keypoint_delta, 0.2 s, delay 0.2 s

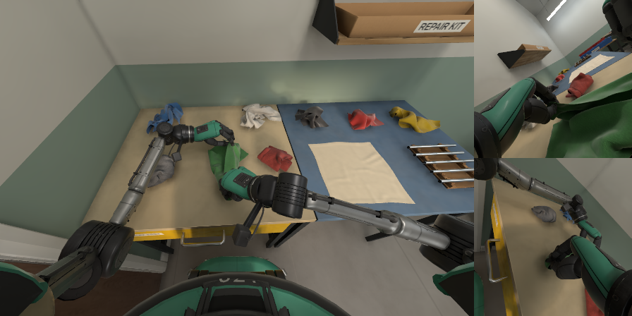R -18 432 191, -11 99 9, -73 -14 66, 0, tips 14 53 120, 22 55 126, 3 56 126, -13 49 122, -28 51 110. L -29 445 409, 63 77 14, -74 64 -18, 0, tips 13 -47 121, 21 -56 126, 4 -56 125, -12 -50 122, -28 -52 109. Base. Head 0 46. Camera 1299, 0 79 61, 100 0 0

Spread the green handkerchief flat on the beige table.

R515454515482497511480494507t505515491i498484492m501491496r500500500 L482445506495503511501497516t505481490i498517492m501506497r500500500l500500500 B500500500
